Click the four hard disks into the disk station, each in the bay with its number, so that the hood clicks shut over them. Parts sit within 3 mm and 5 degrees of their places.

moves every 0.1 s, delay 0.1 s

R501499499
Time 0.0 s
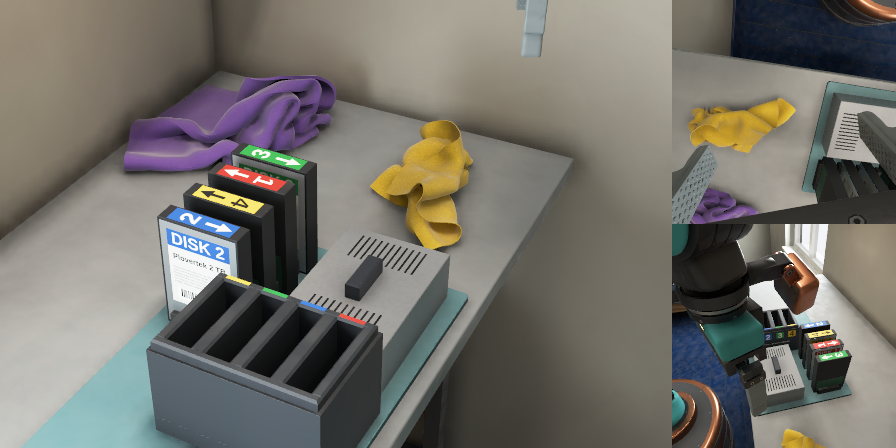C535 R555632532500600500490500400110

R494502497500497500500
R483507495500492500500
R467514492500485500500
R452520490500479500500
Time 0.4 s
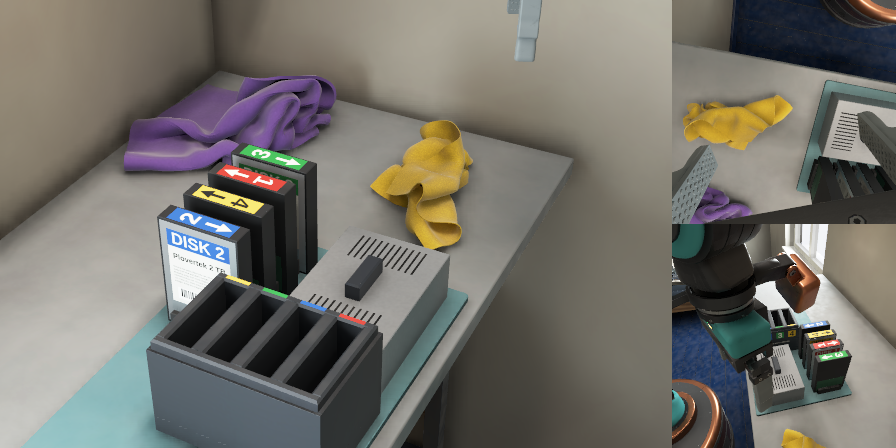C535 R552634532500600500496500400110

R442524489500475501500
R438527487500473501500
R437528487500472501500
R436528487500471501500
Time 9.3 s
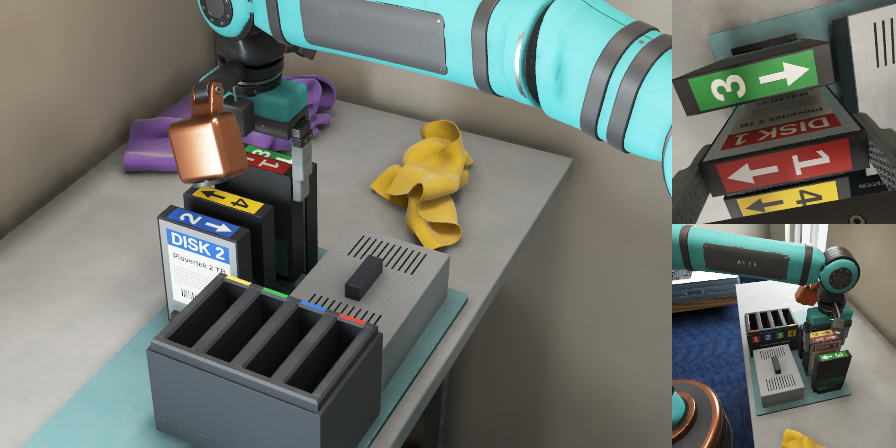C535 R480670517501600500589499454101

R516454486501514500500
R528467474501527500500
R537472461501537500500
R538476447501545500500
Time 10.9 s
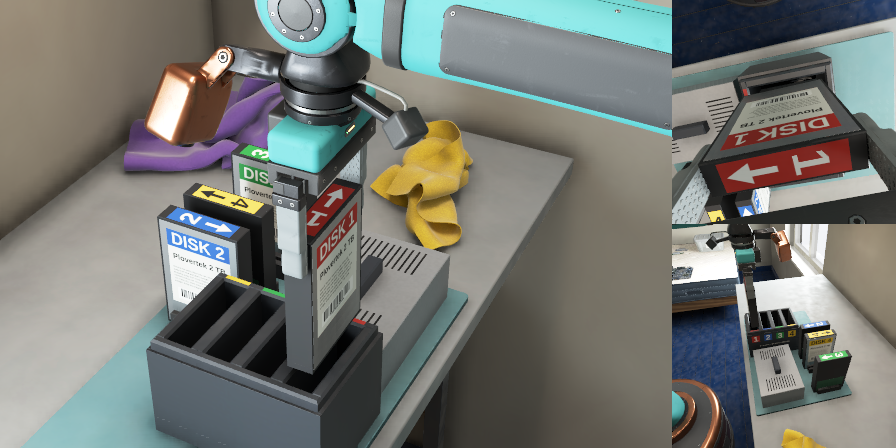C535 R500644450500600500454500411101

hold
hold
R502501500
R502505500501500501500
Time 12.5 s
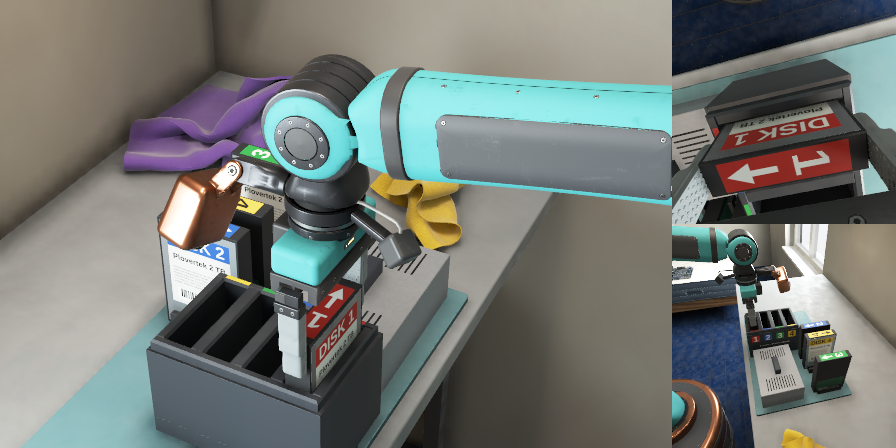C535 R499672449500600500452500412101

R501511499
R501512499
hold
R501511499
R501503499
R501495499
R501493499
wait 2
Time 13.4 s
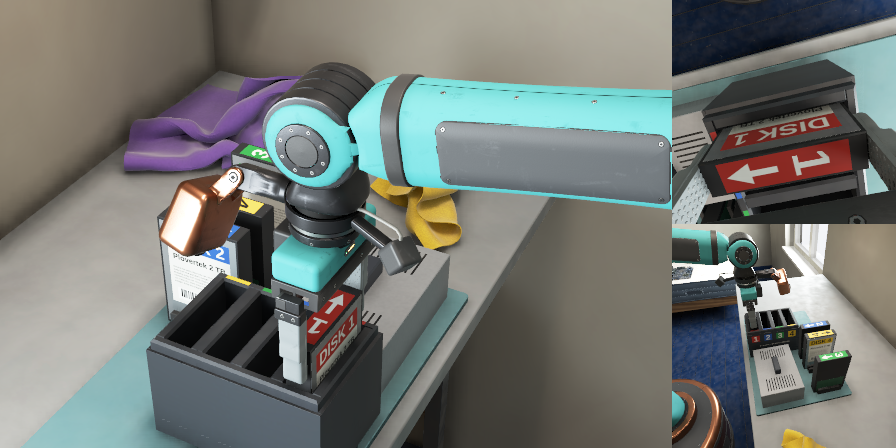C535 R500673449500600500452500412101

hold
R501494499500500500510
hold
R501496499
hold
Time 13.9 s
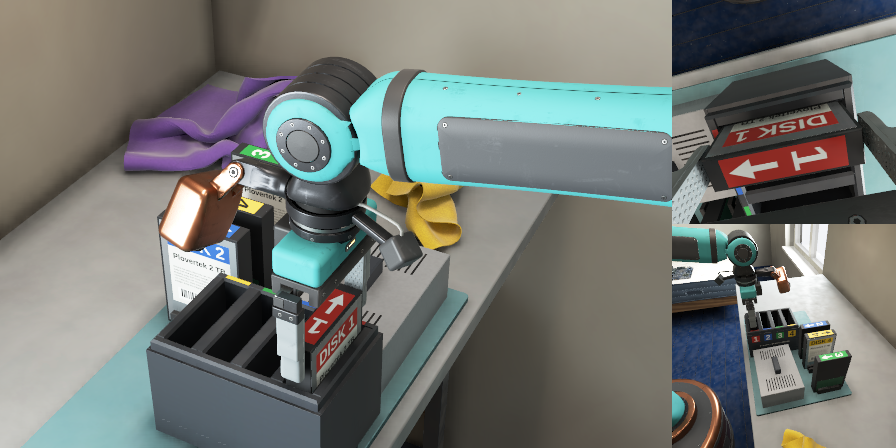C535 R500672449499600500452500412110

R501492500
R501477500
R499468502500502500500
R496470506500506500500
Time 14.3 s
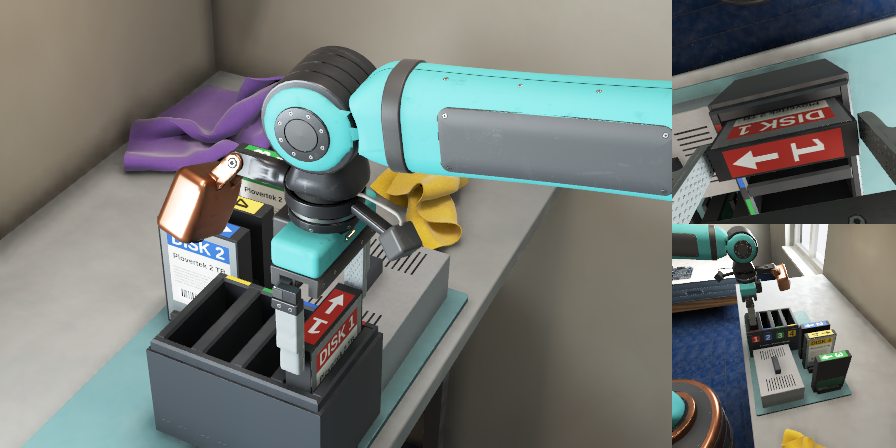C535 R500668449500600500452500412110

R490481515500515500500
R481493527500527500500
R471501541500540500500
R462506553500551499500
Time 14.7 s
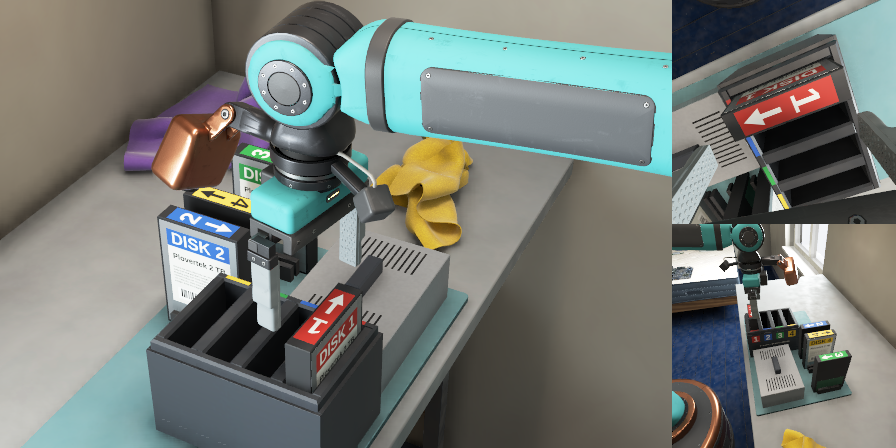C535 R495662455499600500435500424110

R458507561500558499500
R456507564500561500500
R456507563501561500500
R458506560501559500500
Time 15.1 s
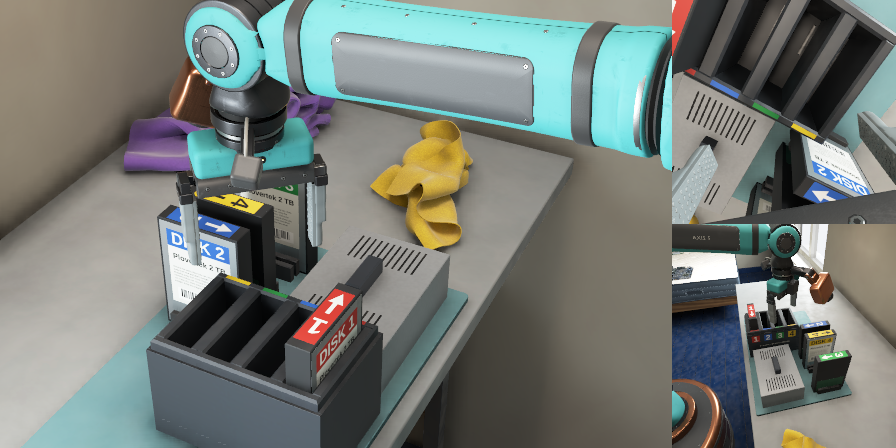C535 R482664473500600499403500474110

R463505552501551500500
R471503541501540500500
R482502526501526500500
R491500513
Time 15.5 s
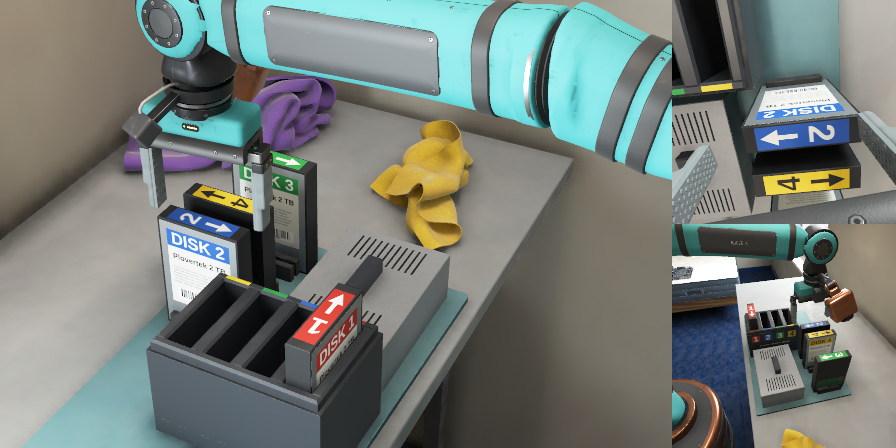C535 R468666494500600500409501540110

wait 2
R501499499500500500500
hold
R501500499
R501508498
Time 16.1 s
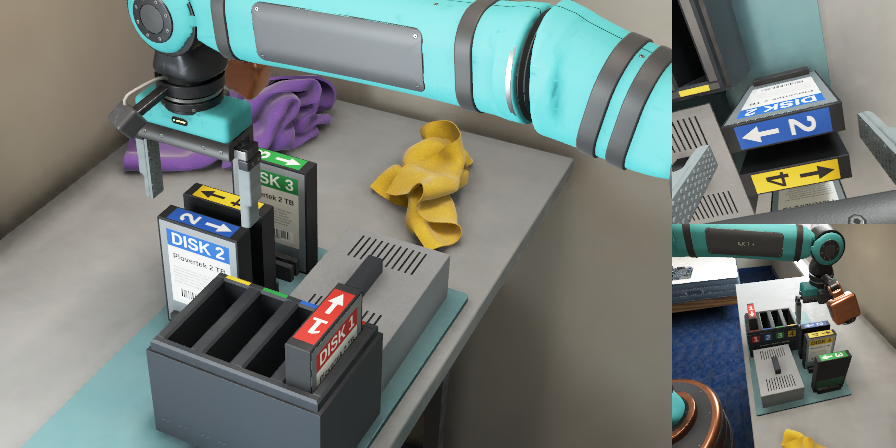C535 R466667496500600500412501547110

R501518498
R501526498
R500527498
R501522498
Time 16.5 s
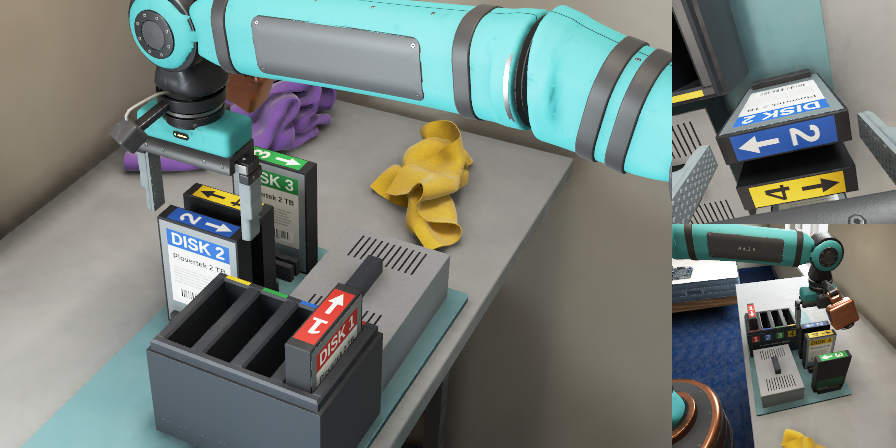C535 R467672496501600500412501547110

R501516499
R501509499
R501503499500500501460
R501500499500500500460
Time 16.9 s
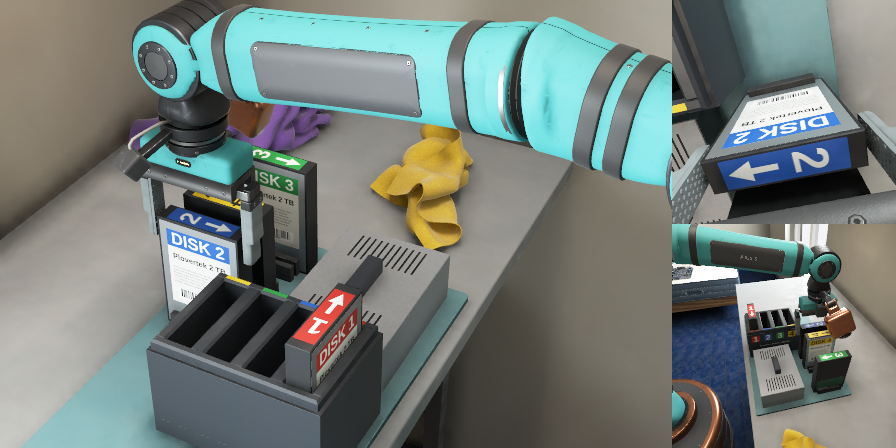C535 R467679495501600500412501547110

R501499499500500500460
R500499499501500500490
R500496499501500500490
R501485500500500500490
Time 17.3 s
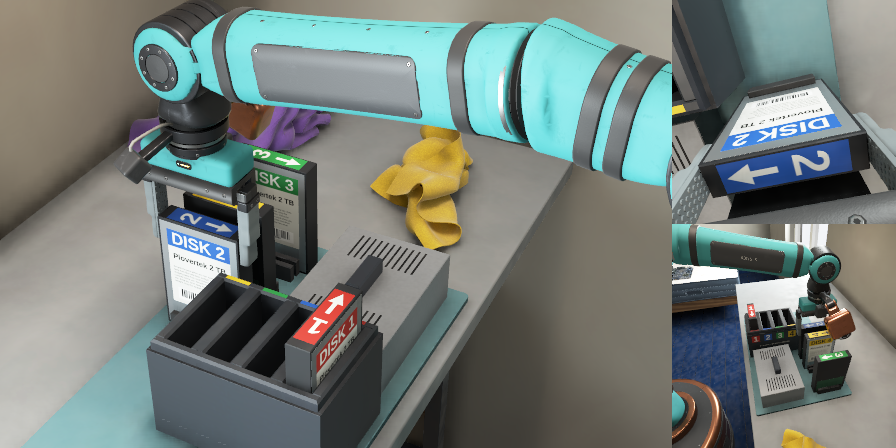C535 R467679495500600500412500547101

R501469500
R502449499
R502435498501499501500
R504434494501493501500
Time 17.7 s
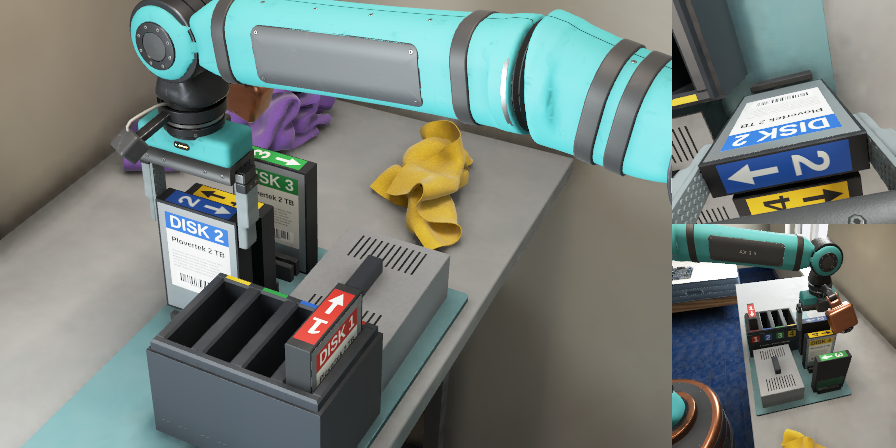C535 R467671496501600500412501547101

R509441487500485500500
R517452476500471500500
R524461466500458500500
R529471456500449500500
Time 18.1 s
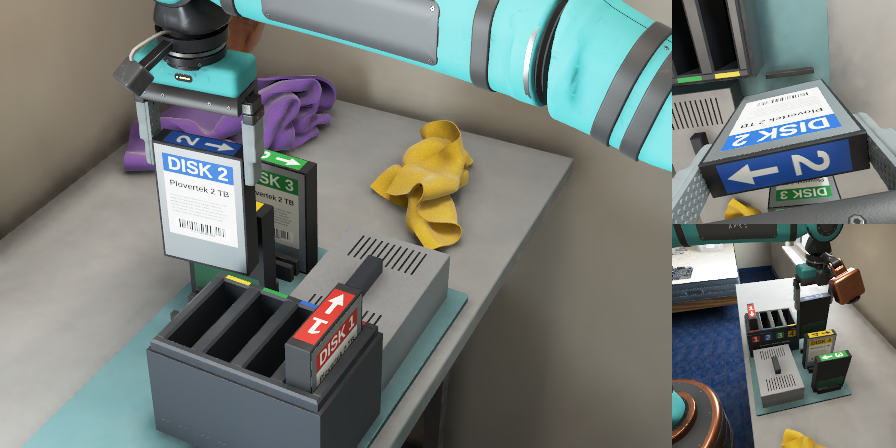C535 R469651492501600500405501532101

R530480450500445501500
R530489446500444500500
R530494445500444501500
R529498446500446500500
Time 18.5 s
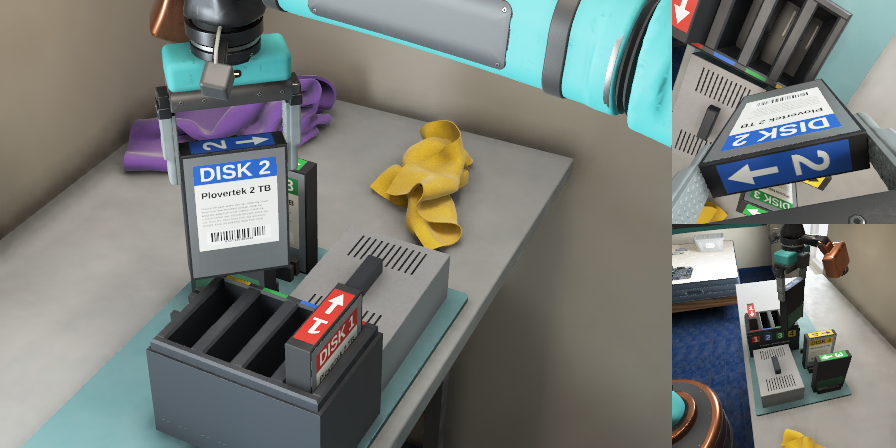C535 R479644476500600500405500469101

R526499449499450500500
R521500458499459500500
R516500469499470500500
R510500482500483500500
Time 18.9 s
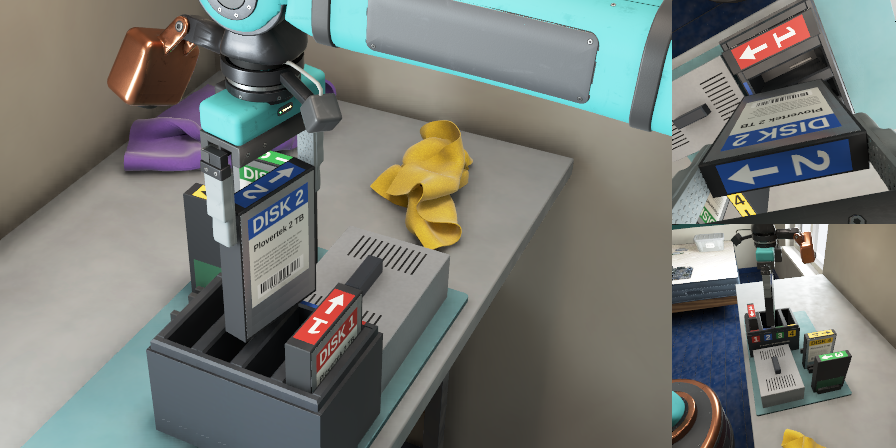C535 R488644459500600501440501420101

hold
hold
hold
hold
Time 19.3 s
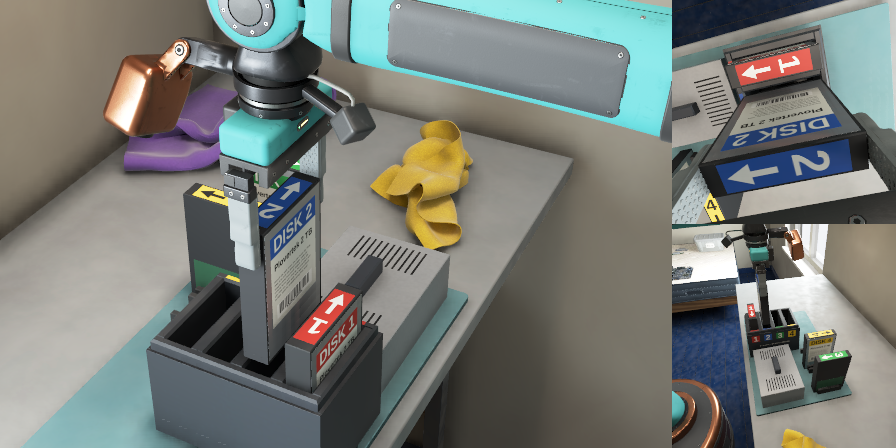C535 R490645454500600500453501412101

R501501500
R502504500
R502509500
R502512499
R501518499
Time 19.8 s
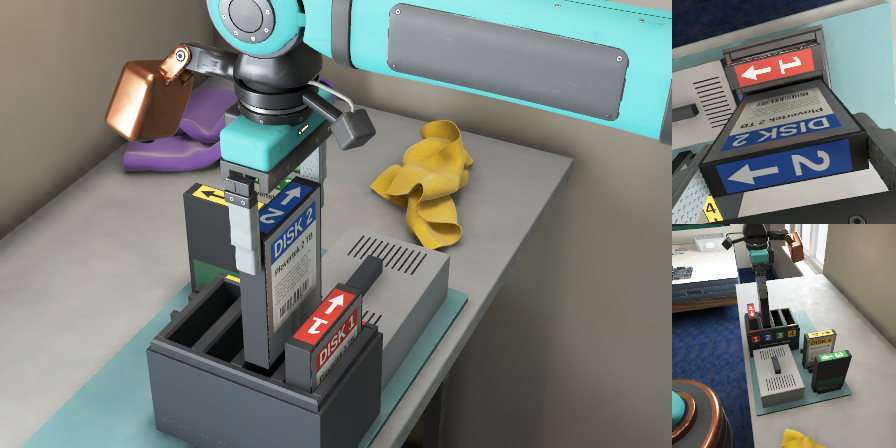C535 R490647454500600500452501412101

R501524499
R501531500
R501537500
R501540499
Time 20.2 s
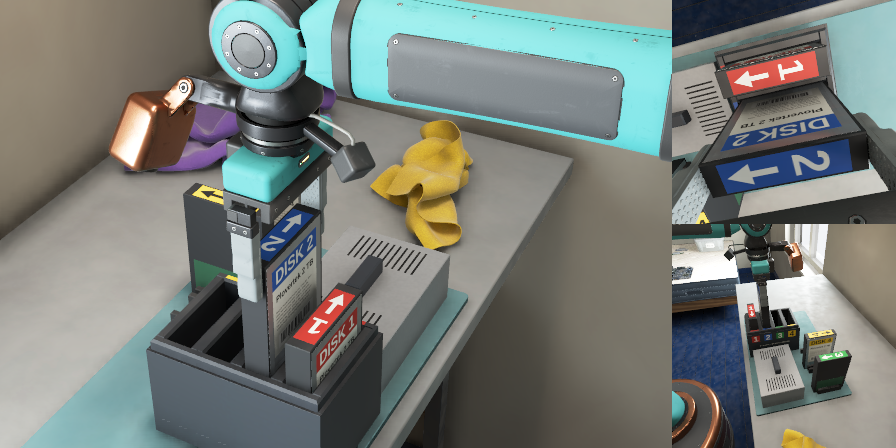C535 R490655454500600501452501412101

R501538499
R501531499
R501524499
R501518499
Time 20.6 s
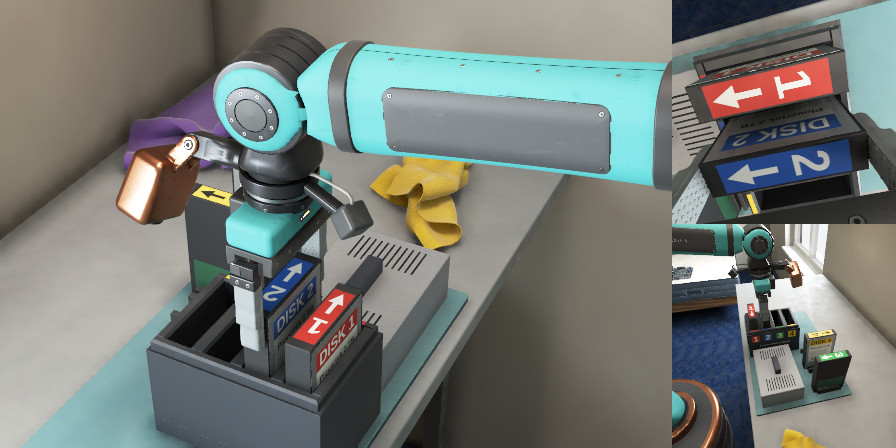C535 R490669454500600500452501412101

R501514499
R501511500
R501512499
hold
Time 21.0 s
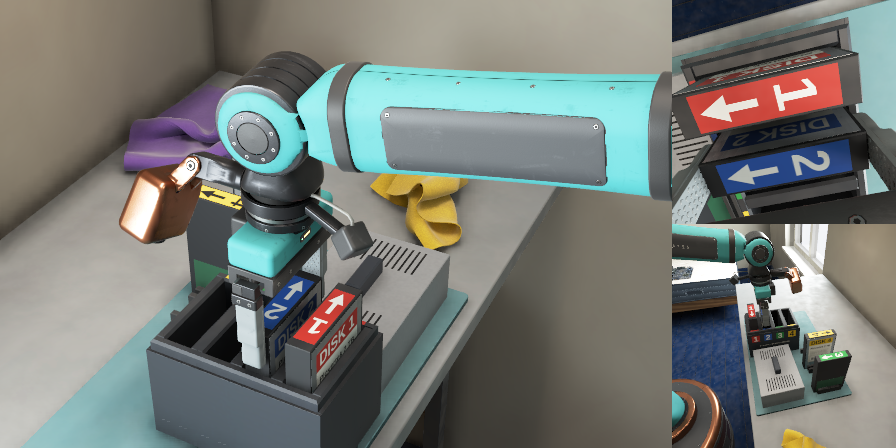C535 R490673454500600500452500412101

R501511499
R501503499500500500500
R501495499
R501494499
R501493499
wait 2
R501494499500500500510
hold
R501496499
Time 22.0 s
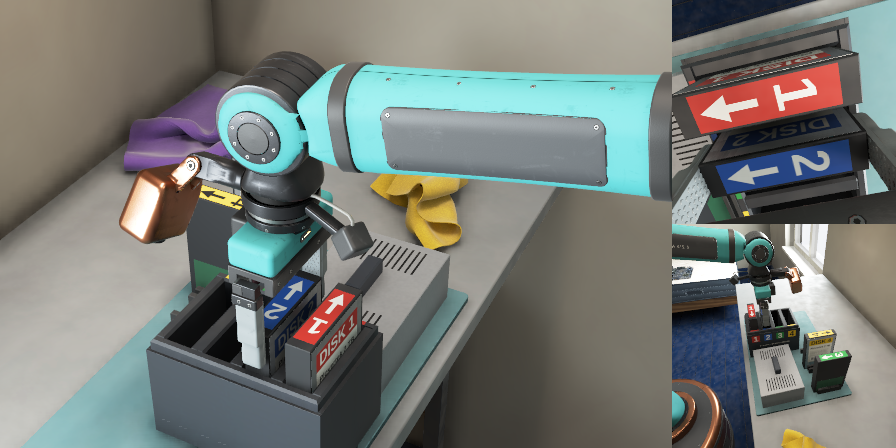C535 R490673454500600500452500412109

hold
R501498500
R501486500
R501473500
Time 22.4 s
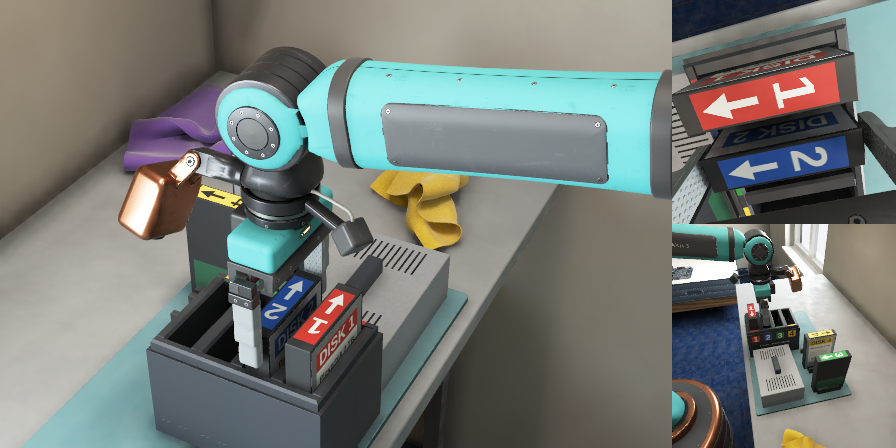C535 R490672454500600500452500412110

R501468501500501500500
R500471505500504500500
R499482515500509500500
R498492527499516500500
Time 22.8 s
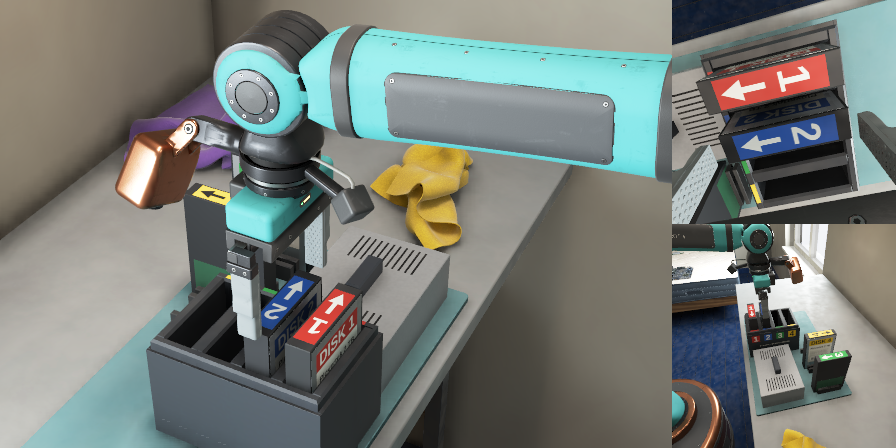C535 R490663455500600500451500413110

R497500543499526500500
R497503557500535500500
R496504567501540500500
R496505572501543500500
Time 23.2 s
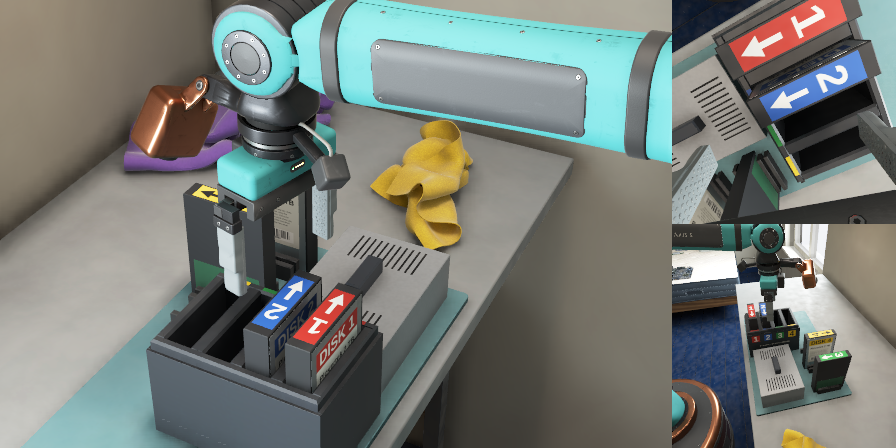C535 R489662468500600499430499429110

R495505574501544500500
R495505574501544500500
R495505574501544500500
R495505573501544500500
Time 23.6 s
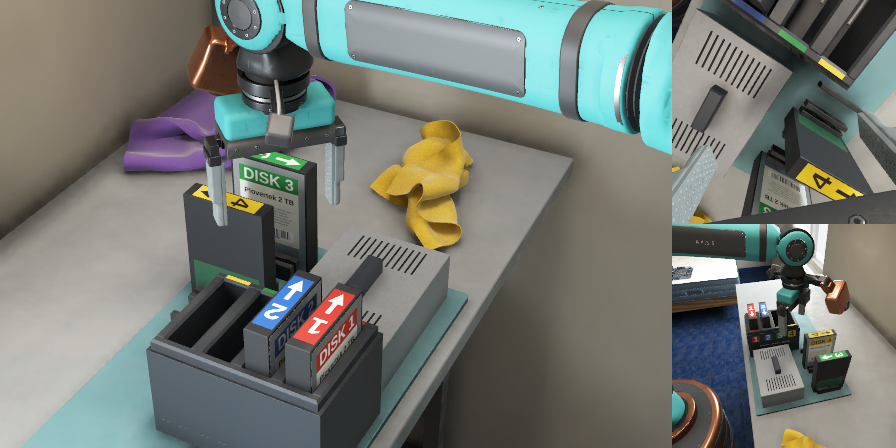C535 R487664493499600499404499474110

R496505572501543499500
R496505567501541499500
R497504556501534499500
R498502541501525500500
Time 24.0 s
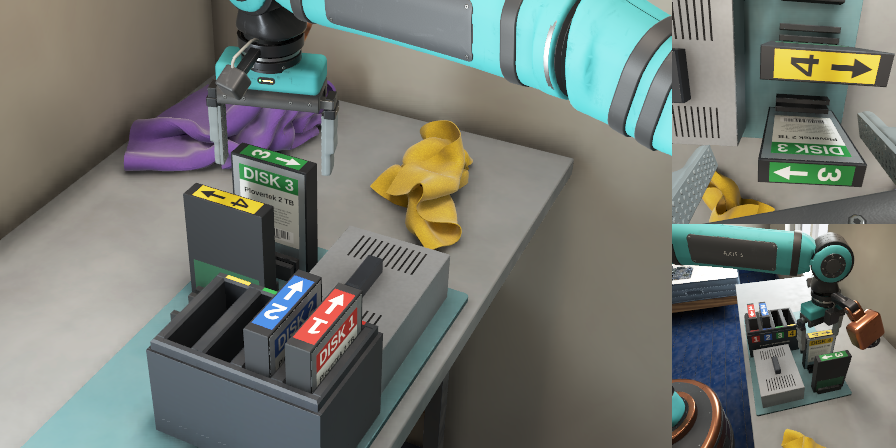C535 R485666518500600499403500525110

R499500523501514500500
R500499510
R500499502500502500500
hold
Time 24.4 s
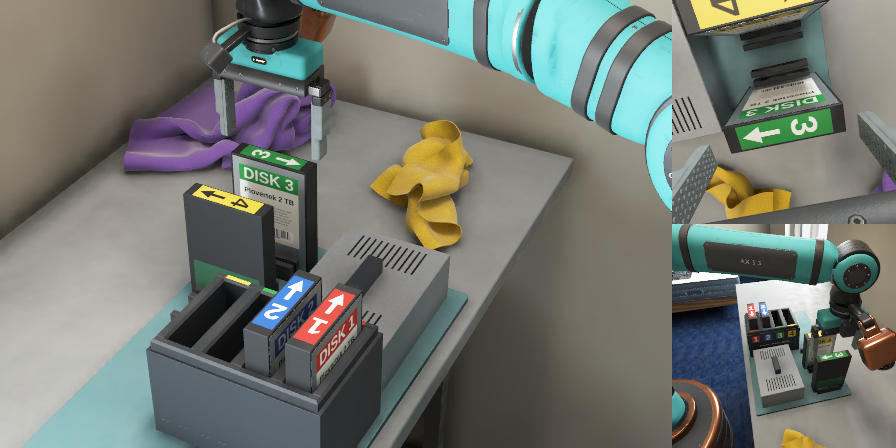C535 R484667529500600500411500546110

hold
R501508499501500500500
R501518498
R501526498
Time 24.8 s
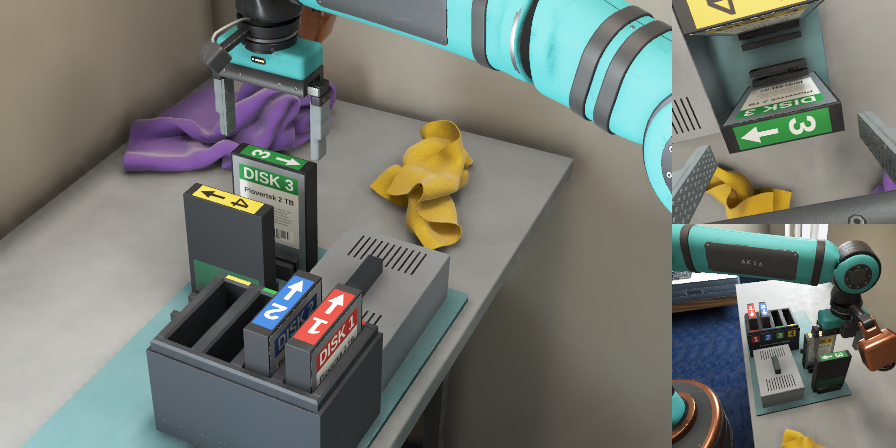C535 R484667529500600500412500547110

R501527499
R501522499
R501516499
hold
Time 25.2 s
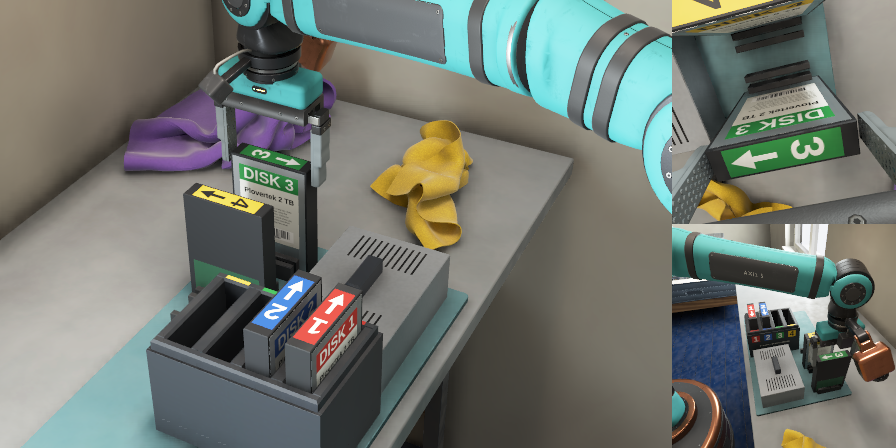C535 R484677529500600500412500547110

R501503499500500500460
R501500499500500500460
R501499499500500500460
R501499499500500500490
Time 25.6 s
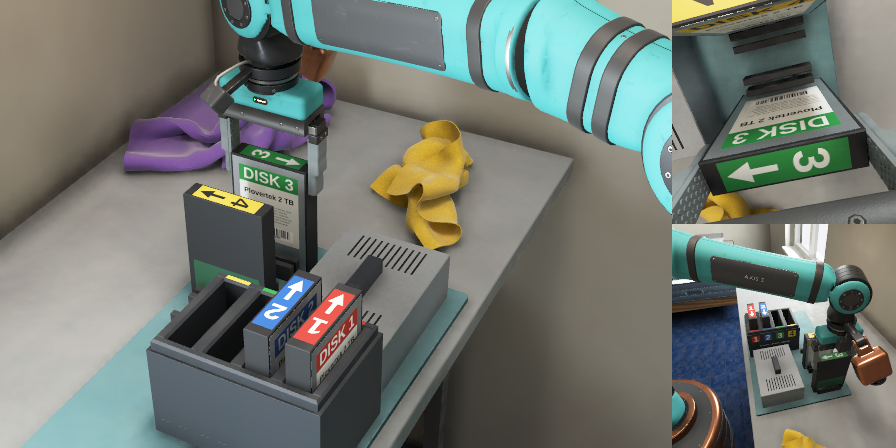C535 R484679529500600500412500547101

R501497499500500500490
R501483499500500500490
R501466499
R501444499
R501431498
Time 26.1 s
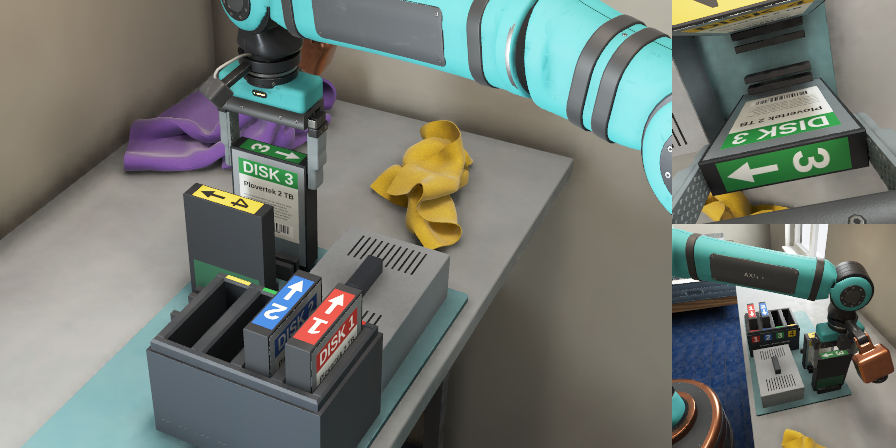C535 R484675529500600500412500547101

R501430492500495500500
R501436483500488500500
R502443468500478500500
R502448454501469501500
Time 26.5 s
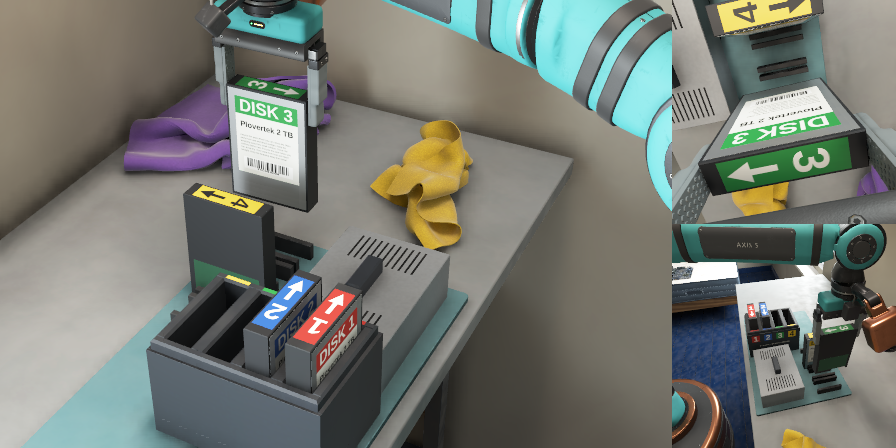C535 R484653527500600500409500542101

R500459443501462501500
R499472435500458501500
R497487430499455500500
R496497425499453500500
